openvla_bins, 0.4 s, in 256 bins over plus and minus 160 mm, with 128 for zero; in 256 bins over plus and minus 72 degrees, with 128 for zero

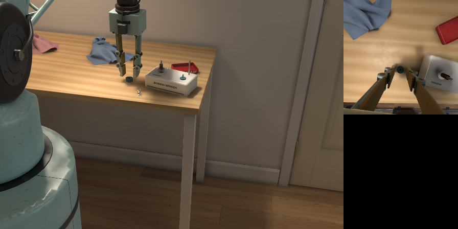R -166 -173 1760, -2 86 51, 95 17 -26, 43. Camera 768, 3 -87 -49

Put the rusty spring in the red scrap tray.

144 102 107 147 123 115 62
